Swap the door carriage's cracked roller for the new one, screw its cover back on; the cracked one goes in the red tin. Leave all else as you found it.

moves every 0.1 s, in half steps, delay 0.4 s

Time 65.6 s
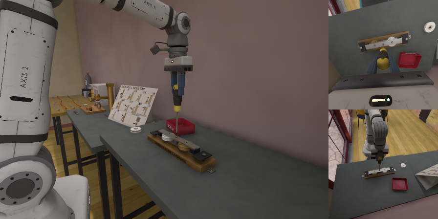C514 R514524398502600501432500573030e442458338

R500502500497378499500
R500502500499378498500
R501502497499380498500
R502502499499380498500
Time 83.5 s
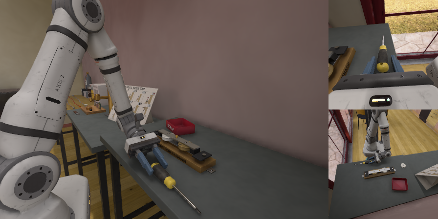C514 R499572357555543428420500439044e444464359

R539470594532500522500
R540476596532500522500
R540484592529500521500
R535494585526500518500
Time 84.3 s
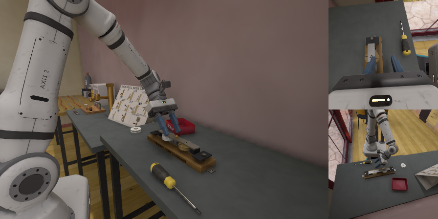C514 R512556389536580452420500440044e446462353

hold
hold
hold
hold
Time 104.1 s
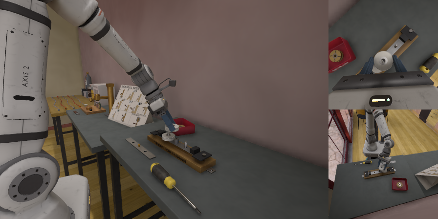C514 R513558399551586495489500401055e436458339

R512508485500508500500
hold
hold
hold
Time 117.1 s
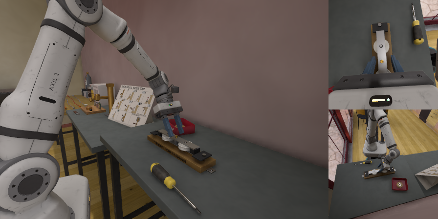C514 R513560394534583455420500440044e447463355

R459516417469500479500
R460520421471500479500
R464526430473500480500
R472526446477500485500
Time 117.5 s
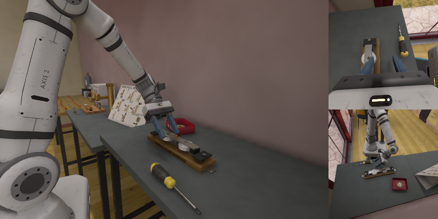C514 R506558378545567441420500440054e441461351

R480520463483500489500
R491512480492500495500
R495506491497502497500
hold
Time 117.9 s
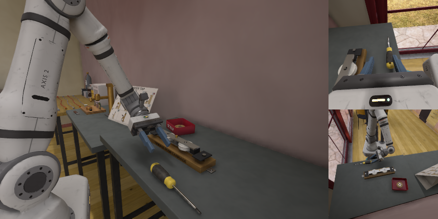C514 R499562365553549431421501439054e440461353

hold
hold
hold
R507508495501502502500
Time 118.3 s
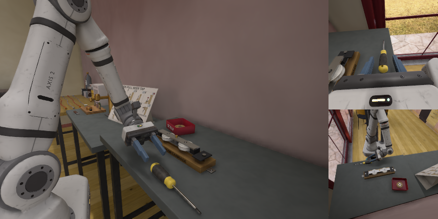C514 R496565359556540427420500439054e442463358

R513518489501504502500
R518532480500506500500
R518540480500506500500
R513538484
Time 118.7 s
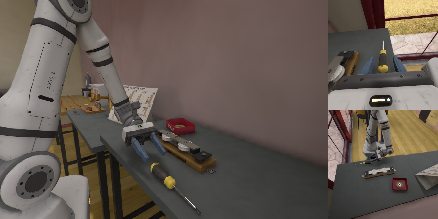C514 R496566359555541427420500440054e442463358

R508534493
R503530497
R500524500
R500514500
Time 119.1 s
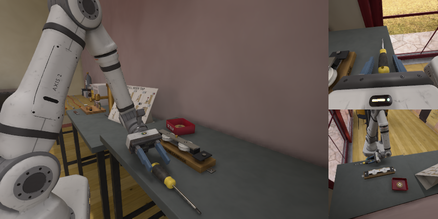C514 R500573356552541425418500443054e448466363

hold
hold
R500500500500502500497
hold
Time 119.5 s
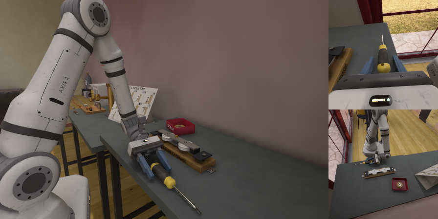C514 R500578356552541425418500443054e450469367

hold
R500500500500500500497
hold
R500500500500500500497
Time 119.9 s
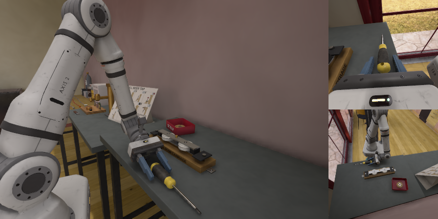C514 R500578355552541425418500443051e451469367

hold
R498498501500500500497
hold
R500500500500500500497
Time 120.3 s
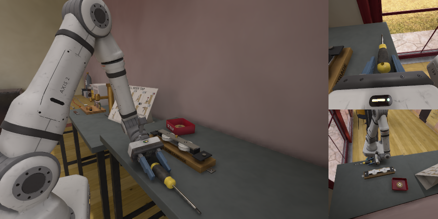C514 R500578355552541425417500443045e451469367

hold
R500500500500500500497
hold
R500500500500500500497
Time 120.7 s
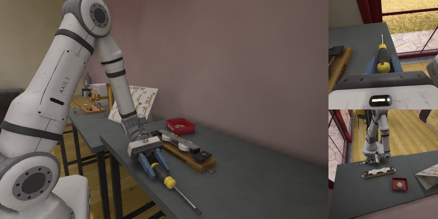C514 R500578356552541425417500444039e451469367

hold
R500500500500500500497
hold
R500500500500498500497
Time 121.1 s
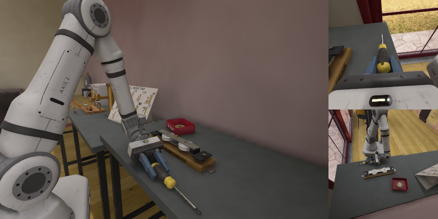C514 R500578356552541425417500444033e451469367

hold
R500500500500500500497
hold
hold
R501490508505500502500
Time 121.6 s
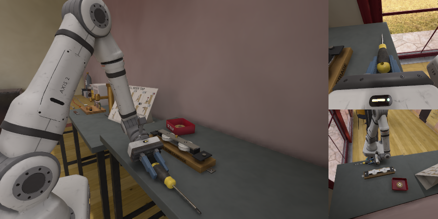C514 R500578356552541425418500443033e451469367

R501478519511502507500
R500456536521502510500
R501440551526504514500
R503426561533504515500
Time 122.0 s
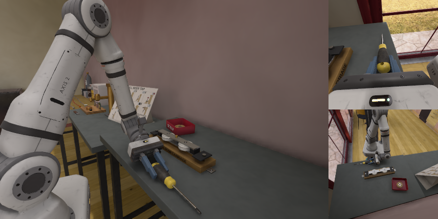C514 R500578356552542425418500443033e450469367

R506424562535506519500
R507422559537506519500
R509424554535506519500
R510426552537504519500
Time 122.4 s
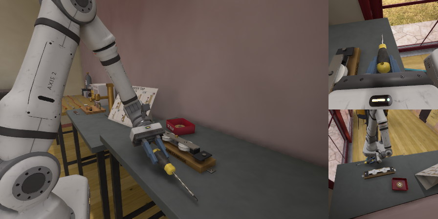C514 R500566365545559433416502446033e443462353

R512430549537504519500
R513432546536506517500
R515434541534506517500
R516436539535506519500
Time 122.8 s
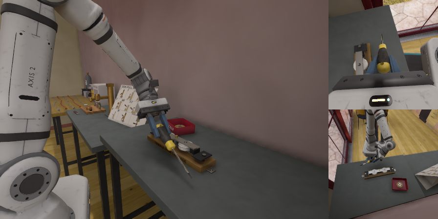C514 R501553375535577447414503449033e438458343

R518440536535506519500
R517444534537506519500
R518450532537506519500
R519452527537506519500
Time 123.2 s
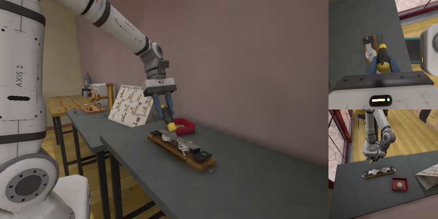C514 R504539384522592467412505453033e435457336

R519458527535506519500
R519464527535506519500
R520472525537506519500
R521482522536506517500
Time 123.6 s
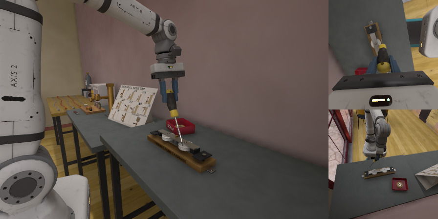C514 R508527392506600495409504459033e436457333

R520490518534504517500
R514498514526504514500
R510502509519504510500
R504502505510502505500
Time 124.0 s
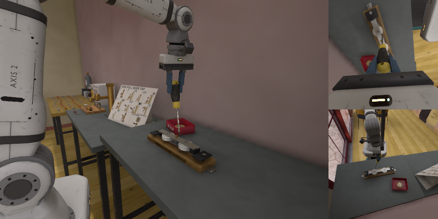C514 R511521396495598517407502462033e438457333

hold
hold
hold
hold
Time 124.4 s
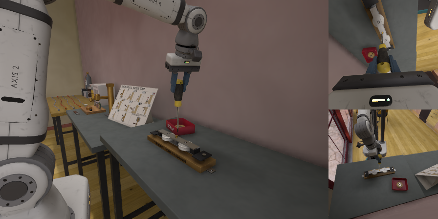C514 R514521399487593534406499465033e442458334

R496506495
R493512492
R493516494
R496518499
R498516505
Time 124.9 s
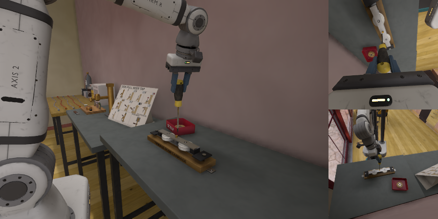C514 R514521399487593534406500465033e441458333

R498514505
hold
R499506503498500501500
hold
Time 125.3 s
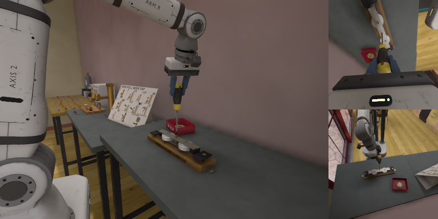C514 R513525399487593534406500465033e441457333

hold
hold
R499506498490500497500
R501506497480500492500
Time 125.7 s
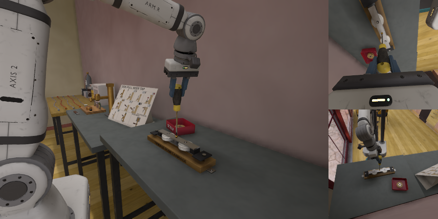C514 R513525399487593534406500465032e441457333

R501506497473500491500
R502504495472500489500
R502504495472498489497
R502502495472498489497
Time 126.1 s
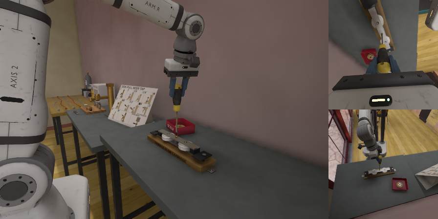C514 R513525399489595529406500465033e441457334

R503502497473500491497
R501502496475500490500
R501502496483500494497
hold
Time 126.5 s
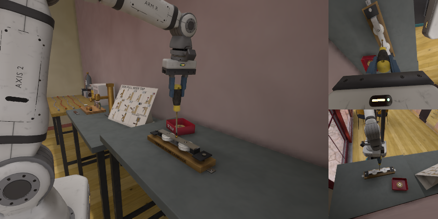C514 R513525398495599513407500465032e441458336

R501502497496500499497
R499502498498500501497
R499502498498500501500
R499502498498500501497
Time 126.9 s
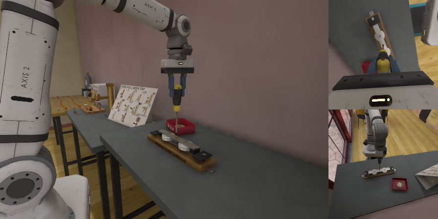C514 R513525398501600500406500465031e442458339

hold
hold
R499502498498516501490
R499504498500532500490
R499504498501548502490
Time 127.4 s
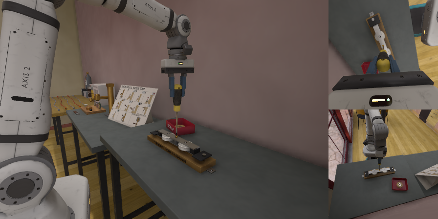C514 R513525398501600499406500465031e442458339

R499504498501562502500
R500504500499584503500
R500504500498606501500
R500504500499618503500
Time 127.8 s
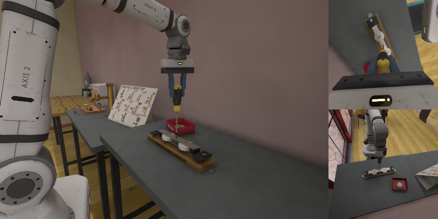C514 R513525397501600499402501478031e442458338

R499504498499620503500
R499504498498620501500
R499504498498622501500
R499504498498622501500
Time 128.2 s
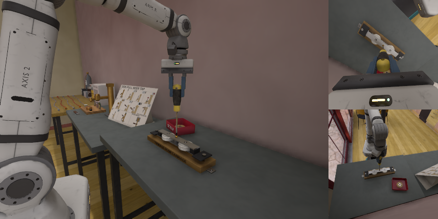C514 R513525398500600499408500539031e443458339

R499504498499622503500
R499504498499620503500
R499504498499620503500
R499504498499622503500
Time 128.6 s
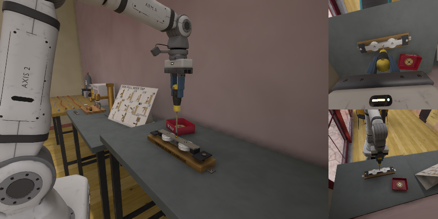C514 R513525398499600500457500590031e443458339

R499504498499622503500
R499504498499622503500
R500504500499620503500
R500506500499620503500
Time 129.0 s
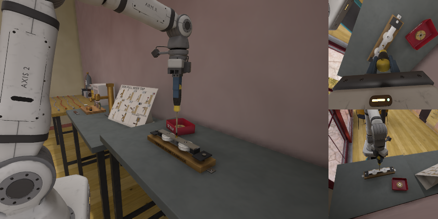C514 R513525398499600501538499592031e442458338

R499506498499620503500
R497506499499622503500
R497506499499614503500
R498506501499574503500
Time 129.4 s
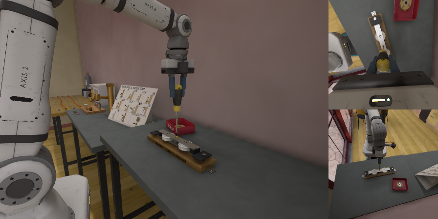C514 R513526398500600502597499523031e442458338

R500504500499532503500
hold
hold
hold
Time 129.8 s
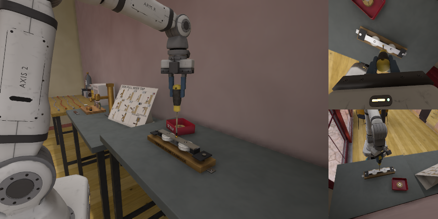C514 R513526398502600502585500447031e442458338

R497496499
R497488499498492501500
R497486499498454501500
R500492500500410500500
R501500502500386500500
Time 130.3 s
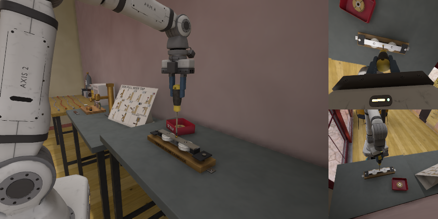C514 R513526398501600501581500441031e442458338

R500500500500382500500
R498500501500382500500
R499500498500380500500
R499500498500380500500
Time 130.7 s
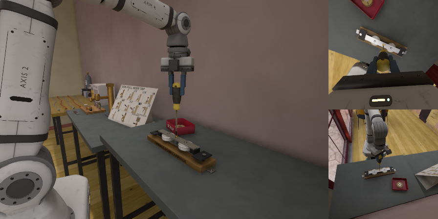C514 R513524398500600501598500479031e442458338

R499498498500380500500
R500498500500380500500
R500500500500380500500
R500500500500382500500
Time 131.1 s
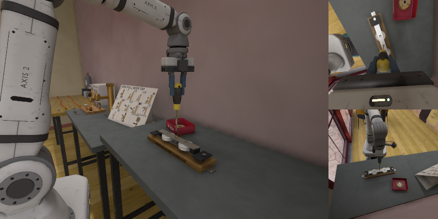C514 R513524397499600501581500558031e442458338

R500500500499382498500
R500500500499380498500
R500500500500380500500
R500498500500380500500
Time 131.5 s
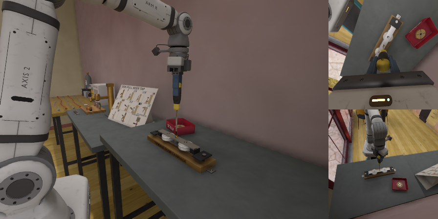C514 R513524397498600500512500599031e443458339

R500498500500380500500
R500498500499380498500
R500500500500380500500
R500500500500380500500
